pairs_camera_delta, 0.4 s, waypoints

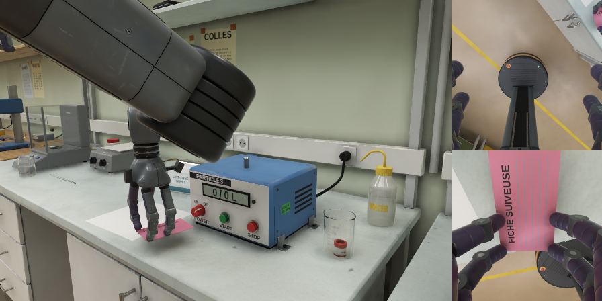R -182 188 825, 3 98 19, 58 14 -80, 52, tips 22 -35 176, 22 37 176, -22 37 176, -22 -37 176. L -505 -198 615, 2 98 19, 100 -4 7, 151, tips 22 88 176, 22 -88 176, -22 -88 176, -22 88 176. Camera 1270, -2 -98 -19

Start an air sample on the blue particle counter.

R: position x=+47 y=-74 z=-78 rotation rx=-0.4 ry=-9.9 rz=-1.6 grip=-15 thumb thumb_x=+0 thumb_y=+4 thumb_z=-1 index index_x=+0 index_y=-7 index_z=-1 middle middle_x=+0 middle_y=-7 middle_z=-1 ring ring_x=+0 ring_y=+7 ring_z=-2 | L: position x=+0 y=+0 z=+0 rotation rx=+0.1 ry=+0.0 rz=+0.0
